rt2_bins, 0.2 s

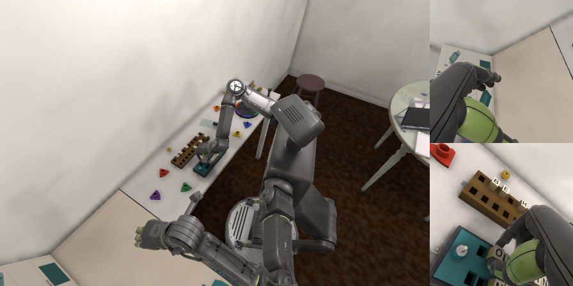R 442 -35 49, 2 -1 -100, 96 -28 2, 9, tips 16 30 124, 16 62 126, 6 45 62, -11 42 56, -22 42 51. L 350 491 380, 0 0 -100, -100 0 0, 96, tips 15 12 123, 21 -106 124, 4 -106 125, -13 -107 122, -28 -104 102. Base. Camera 131 643 1087, 21 -60 -77, -94 -33 0

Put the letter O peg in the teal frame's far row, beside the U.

0 129 128 143 128 128 128 214 128 124 128 128 132 128 128 128 130 128 128 129 128 127 129 128 128 128 128 128 128 0 128 128 128 128 128 128 128 128 128 128 128 128 128 128 128 128 128 128
